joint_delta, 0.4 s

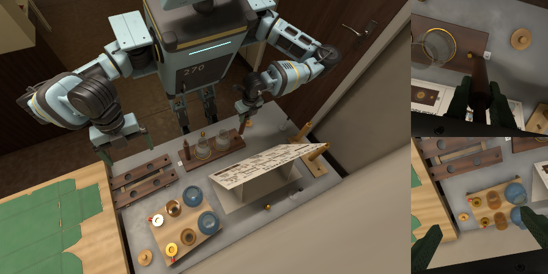R joints 93 74 -43 122 -87 110 -135, 401 -386 1103, 17 -1 -98, 0 100 -1, 110. L joints 101 32 -92 130 78 -90 99, 331 95 906, 0 1 -100, 0 100 1, 25. Torso joints 443. Base. Camera 719 -295 1604, -46 23 -86, 44 90 0

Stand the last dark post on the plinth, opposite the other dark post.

R500501500500500499499500 L494485497496490502511475 B500500500
